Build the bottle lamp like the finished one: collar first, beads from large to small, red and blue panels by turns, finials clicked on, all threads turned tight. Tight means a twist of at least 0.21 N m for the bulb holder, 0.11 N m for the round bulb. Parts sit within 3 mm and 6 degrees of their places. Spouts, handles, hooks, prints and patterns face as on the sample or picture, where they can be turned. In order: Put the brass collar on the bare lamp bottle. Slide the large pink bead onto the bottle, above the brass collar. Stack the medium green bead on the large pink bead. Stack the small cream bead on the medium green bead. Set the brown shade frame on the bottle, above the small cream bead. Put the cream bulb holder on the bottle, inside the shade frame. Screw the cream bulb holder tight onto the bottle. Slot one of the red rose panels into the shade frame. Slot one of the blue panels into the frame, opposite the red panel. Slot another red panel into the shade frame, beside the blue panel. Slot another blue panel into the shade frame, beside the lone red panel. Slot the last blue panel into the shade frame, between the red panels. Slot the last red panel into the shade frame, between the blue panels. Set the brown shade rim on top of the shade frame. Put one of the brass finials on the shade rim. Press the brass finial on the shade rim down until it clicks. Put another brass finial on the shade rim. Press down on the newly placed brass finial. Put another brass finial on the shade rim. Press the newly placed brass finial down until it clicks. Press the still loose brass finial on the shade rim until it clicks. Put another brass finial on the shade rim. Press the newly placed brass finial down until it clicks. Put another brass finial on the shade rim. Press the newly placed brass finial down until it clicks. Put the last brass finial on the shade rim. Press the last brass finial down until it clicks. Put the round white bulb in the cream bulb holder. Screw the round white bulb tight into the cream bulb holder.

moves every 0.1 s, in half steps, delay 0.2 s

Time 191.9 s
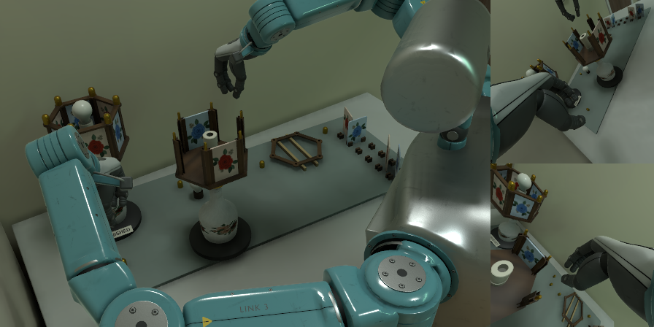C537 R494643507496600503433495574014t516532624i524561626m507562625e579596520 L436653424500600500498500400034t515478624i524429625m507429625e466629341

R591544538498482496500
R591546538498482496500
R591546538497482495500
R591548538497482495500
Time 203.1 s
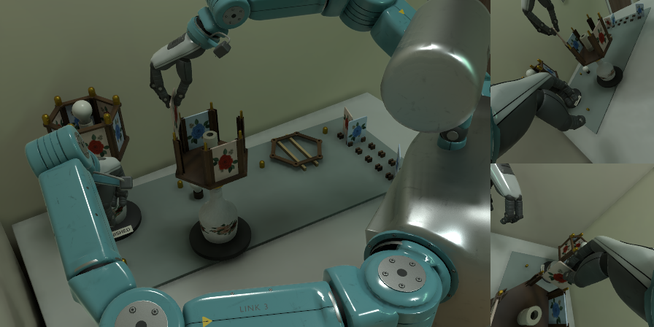C537 R458632480492600499401492507000t515539624i524552625m506553624e555594503 L436653424500600500498500400034t515478624i524429625m507429625e466629341

hold
hold
R500502500
R500508500
R502518501499502502500
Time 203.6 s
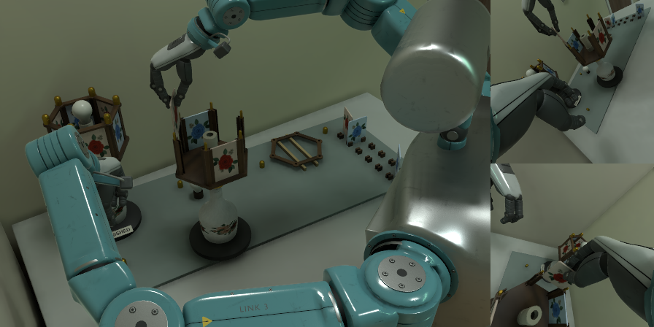C537 R458632480492600499401492507000t515539624i524552625m506553624e555594503 L436653424500600500498500400034t515478624i524429625m507429625e466629341

R502528501t503512496m500496499
R502534501499500502500
R500542503
R500550503
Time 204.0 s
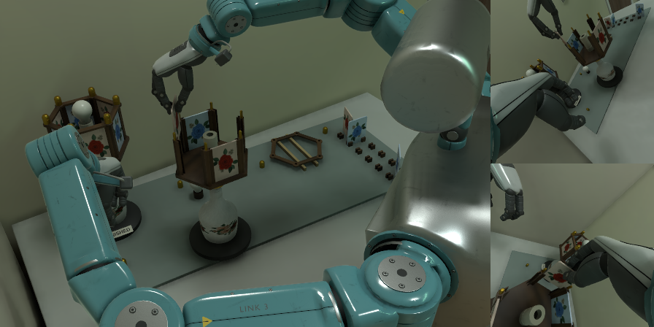C537 R459638480490600498401491508000t516539624i524552626m507553625e556596505 L436653424500600500498500400034t515478624i524429625m507429625e466629341

R500554500
R500552497e498512506
R500542500e497508503
R500528500e497508503
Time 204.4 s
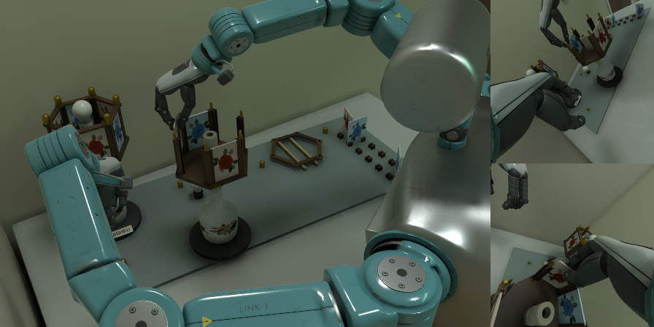C537 R459649481491600498401491508000t516539624i524552626m507553625e555599507 L436653424500600500498500400034t515478624i524429625m507429625e466629341

R500514500e497504500
hold
hold
Rt501509497i499495498m499496498
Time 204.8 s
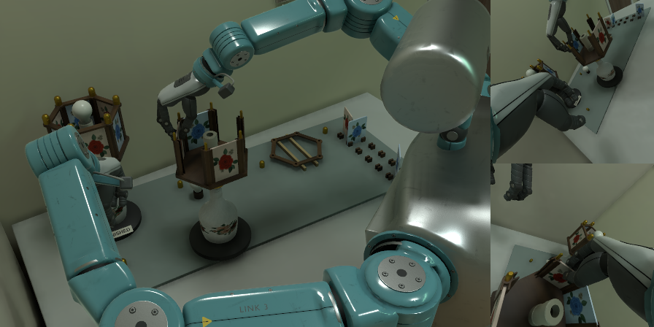C537 R459652481491600498401491508000t516539624i524552626m506553625e555600507 L436653424500600500498500400034t515478624i524429625m507429625e466629341

Rt500503499i500498499m500499499
Rt500499500i500501500m500501500
Rt500499500i500502500m500502500
Rt500498500i500502500m500502500
Rt500498500i500502500m500503500
Rt500495500i499507500m500506500
Ri499508500m500506500
hold
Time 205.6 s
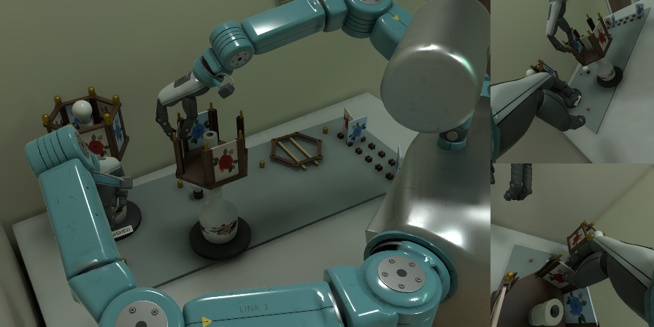C537 R459652481491600498401491508005t515536624i524555626m507557625e555600507 L436653424500600500498500400034t515478624i524429625m507429625e466629341

hold
hold
hold
R500490500
